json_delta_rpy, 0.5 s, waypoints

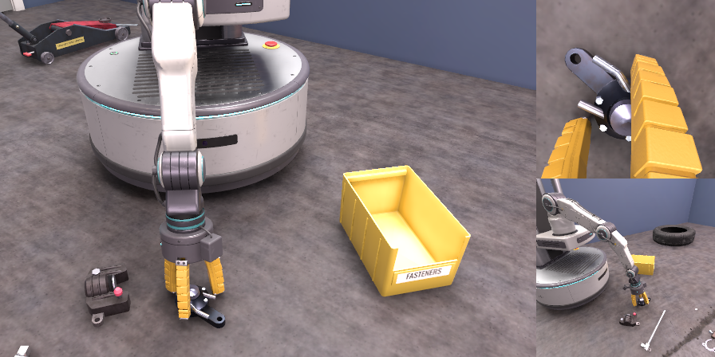R 559 -49 14, 22 -2 -97, 25 -96 8, 71. Camera 1125 -17 647, -81 15 -56, 17 98 1

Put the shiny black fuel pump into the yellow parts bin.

{"arm": {"position": {"x": 0.6, "y": 0.0, "z": -3.8}, "rotation": {"roll": 0.8, "pitch": 6.9, "yaw": 0.1}, "grip": 0.69}}
